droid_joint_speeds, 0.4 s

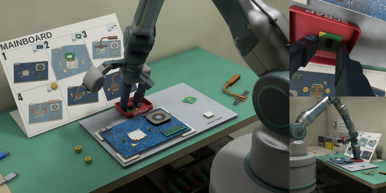R joints -20 44 106 24 18 -19, 576 237 32, 18 20 -96, -32 94 14, 36. Torso joints 205. Camera -555 439 710, 85 -20 -49, -26 -96 -5

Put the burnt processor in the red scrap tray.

[0.00, -0.01, 0.00, -0.02, 0.01, 0.02, 0.45, 0.000]
